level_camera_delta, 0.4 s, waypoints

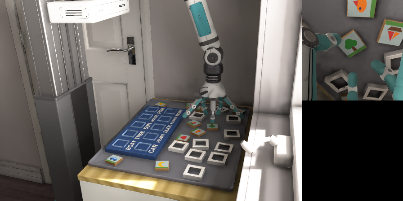R 219 549 1161, 0 100 0, 16 0 99, 66, tips 0 -41 146, 112 -37 130, 24 33 147, -24 33 147, -113 -37 129. Camera 612, -2 37 93, 100 6 0

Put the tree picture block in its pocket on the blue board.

R499502501500498500497t500502500i501499499m498498500r502498500l501501502
